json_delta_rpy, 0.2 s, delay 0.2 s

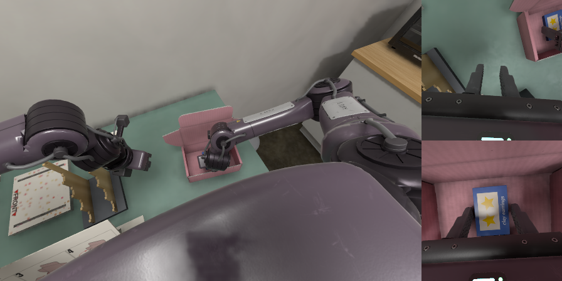R 377 -155 843, 40 -8 -91, -20 -98 0, 64. L 390 76 1016, 21 -15 -97, -57 -82 0, 26. Base. Head -26 60. Camera 115 -29 1514, 44 -22 -87, -43 -90 0

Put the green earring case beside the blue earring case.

{"right": {"position": {"x": -2.3, "y": -0.2, "z": 16.4}, "rotation": {"roll": -0.1, "pitch": -0.4, "yaw": 6.4}}}
